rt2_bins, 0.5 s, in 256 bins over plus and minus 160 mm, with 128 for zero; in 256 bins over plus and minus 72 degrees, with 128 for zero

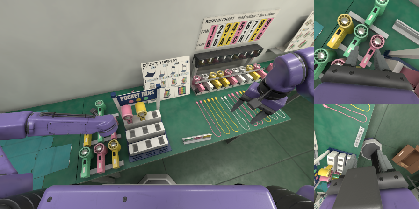R 357 -330 373, 0 0 -100, -71 -71 0, 64. L 425 292 133, 40 38 -83, 62 -78 -6, 46. Base. Head 0 54. Camera 122 1 762, 58 0 -81, 0 -100 0

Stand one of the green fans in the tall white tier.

0 128 128 128 128 128 128 82 200 185 119 97 164 102 131 128 128 128 128 128
